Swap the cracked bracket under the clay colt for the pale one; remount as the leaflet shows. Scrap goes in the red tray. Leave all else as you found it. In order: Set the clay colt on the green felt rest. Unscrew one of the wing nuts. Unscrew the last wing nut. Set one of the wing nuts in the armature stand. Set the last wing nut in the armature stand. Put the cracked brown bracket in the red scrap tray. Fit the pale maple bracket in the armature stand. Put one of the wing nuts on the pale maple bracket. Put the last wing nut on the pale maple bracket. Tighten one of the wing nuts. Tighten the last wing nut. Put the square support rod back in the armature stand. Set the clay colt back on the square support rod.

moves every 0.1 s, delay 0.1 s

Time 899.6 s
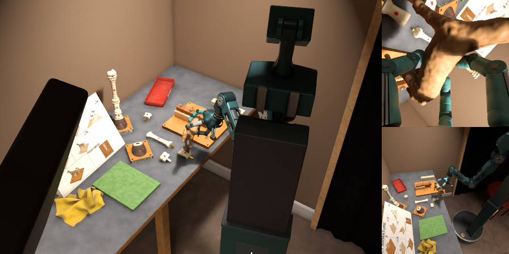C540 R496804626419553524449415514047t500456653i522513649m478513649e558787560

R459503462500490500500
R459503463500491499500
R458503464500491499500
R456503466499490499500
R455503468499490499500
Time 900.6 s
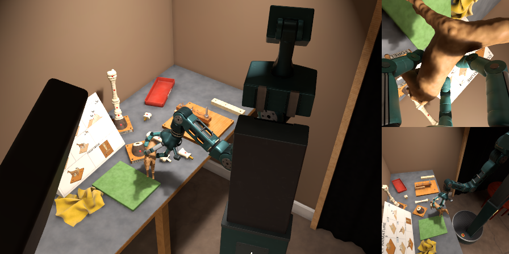C540 R450809590417555495445417497047t500456653i522513649m478513649e539783556

R457509479500492499500
R470519486500494499500
R485525493
R497519498500499500500
R501506501
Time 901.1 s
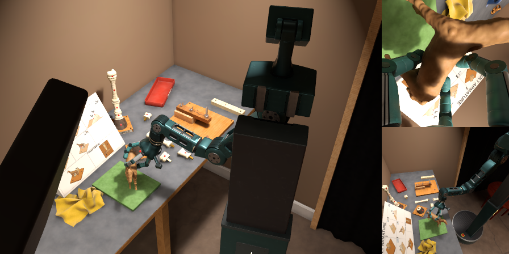C540 R431817580419557485444418490047t500456653i522513649m478513650e526776557

hold
hold
hold
hold
R500500500498499499500
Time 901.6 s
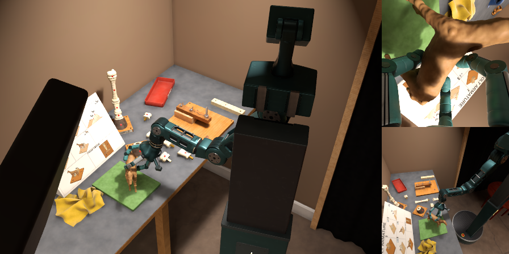C540 R431819580419557485444418490047t500456653i522513649m478513650e526776557

R500502501496496499500
R499503502494494498500
R499504502
R500504501
R501505499
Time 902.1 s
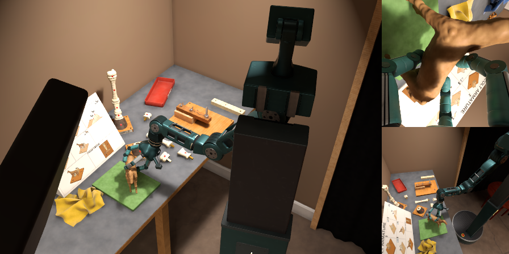C540 R430820581421557477443418492047t500456653i522513649m478513650e523773560

R501504499
hold
hold
R500499500
hold
